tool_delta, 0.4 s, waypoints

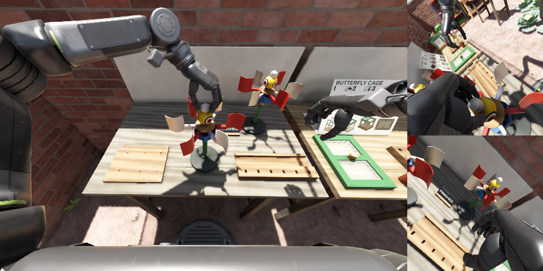R 336 295 274, 0 100 -1, -16 1 99, 46, tips 15 16 124, 20 77 125, 4 77 125, -13 78 122, -28 80 109. L 3 283 358, 0 100 -5, -98 1 19, 30, tips 15 -24 124, 21 -69 125, 3 -69 125, -12 -70 122, -28 -72 110. Base. Head 0 50. Camera 616, 0 77 64, 100 0 0

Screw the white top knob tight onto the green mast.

R499499500500500500499t500499500i500500500m500499500r500500500l499499500 L501496500505498401499t500499500i500500500r500500500l500500500 B500500500
